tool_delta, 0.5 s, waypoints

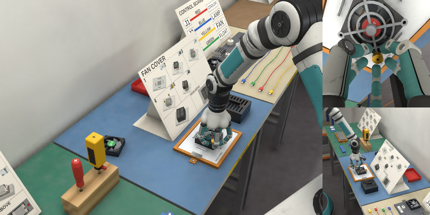R 183 868 968, 0 100 0, 60 0 -80, 32, tips 0 -24 146, 23 -8 147, 15 20 146, -14 19 147, -23 -8 147. Base. Camera 922, 0 59 80, 100 1 0

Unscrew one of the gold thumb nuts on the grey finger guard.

R502500501501501489484t500507500i493503500m493491500r504494500l506502500
